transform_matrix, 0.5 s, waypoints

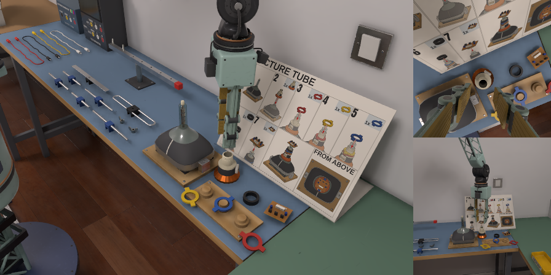R 696 341 147, -2 -1 -100, 61 -79 0, 51. Base. Camera 1012 -377 710, -37 71 -60, 88 47 1
matrix: 0.791 0.612 -0.017 0.696 0.612 -0.791 -0.010 0.341 -0.020 -0.002 -1.000 0.147; gripper: 0.051
base: 0.000 0.000 0.000

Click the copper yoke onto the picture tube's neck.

matrix: 0.774 0.633 -0.001 0.703 0.633 -0.774 -0.002 0.342 -0.002 0.001 -1.000 0.070
